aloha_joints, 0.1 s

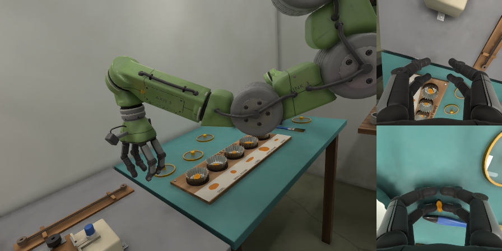R joints 28 -4 48 53 138 116 -82, 472 -424 -1, 1 -6 -100, -97 -25 0, 4, tips 18 -11 131, 18 9 131, -18 12 131, -18 -12 131. L joints 31 -24 81 59 113 154 -81, 407 400 141, -1 2 -100, 96 28 0, 34, tips 19 26 147, 18 -25 147, -18 -25 147, -18 25 146. Torso joints 705. Base. Camera -82 623 413, 74 -60 -30, -66 -74 -15
[0.539, -0.423, 1.409, 1.028, 1.973, 2.690, -1.410, 0.27, 0.019, 0.026, 0.147, 0.018, -0.025, 0.147, -0.018, -0.025, 0.147, -0.018, 0.025, 0.146, 0.497, -0.063, 0.840, 0.918, 2.417, 2.026, -1.430, 0.03, 0.018, -0.011, 0.131, 0.018, 0.009, 0.131, -0.018, 0.012, 0.131, -0.018, -0.012, 0.131, 0.705, 0.000, 0.000, 0.000]

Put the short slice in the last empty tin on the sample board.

[0.388, -0.388, 1.321, 1.082, 1.971, 2.685, -1.256, 0.28, 0.019, 0.026, 0.147, 0.018, -0.025, 0.147, -0.018, -0.025, 0.147, -0.018, 0.025, 0.147, 0.499, -0.063, 0.838, 0.919, 2.418, 2.022, -1.430, 0.00, 0.018, -0.007, 0.131, 0.018, 0.004, 0.131, -0.018, 0.014, 0.131, -0.018, -0.013, 0.130, 0.705, 0.000, 0.000, 0.000]
